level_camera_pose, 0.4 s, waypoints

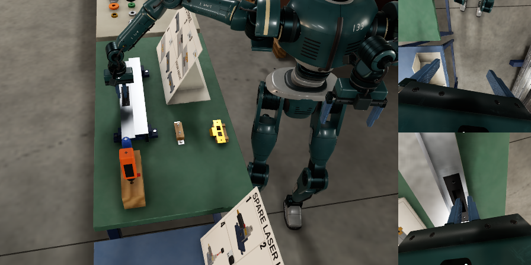R -302 1010 1136, -1 100 0, -98 -1 -18, 14. L 398 676 673, 0 100 0, 100 0 -8, 110. Base. Camera 1070, 1 74 68, 100 -2 0
R424752534499600500402499482014 L600669418500600500600500492110 B500500500

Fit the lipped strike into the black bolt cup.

R431744521499600500402499482017
